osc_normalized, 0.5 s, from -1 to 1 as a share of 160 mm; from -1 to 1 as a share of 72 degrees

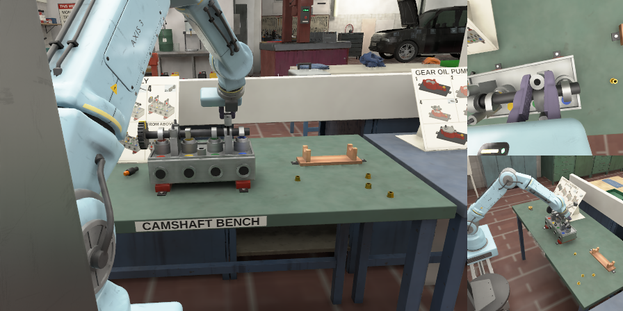R 715 -203 183, 61 0 -79, -1 -100 0, 18. Base. Camera -208 -170 395, 94 -4 -34, -5 -100 -2

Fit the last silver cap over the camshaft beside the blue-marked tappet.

[0.003, 0.001, -0.077, 0.000, 0.000, 0.000, 0.71, 0.000, 0.000, 0.000]
